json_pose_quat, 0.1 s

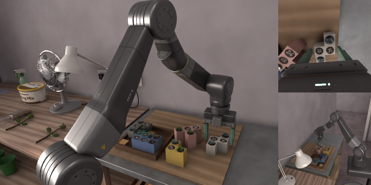R 553 -288 61, 0 0 -100, -12 -99 0, 85. Camera -231 -343 567, 84 41 -36, 41 -91 -9
{"arm": {"position": [0.553, -0.288, 0.061], "rotation": [0.001, 0.998, -0.061, -0.002], "gripper": 0.085}}

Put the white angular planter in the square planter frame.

{"arm": {"position": [0.554, -0.289, 0.055], "rotation": [0.001, 0.998, -0.061, -0.001]}}
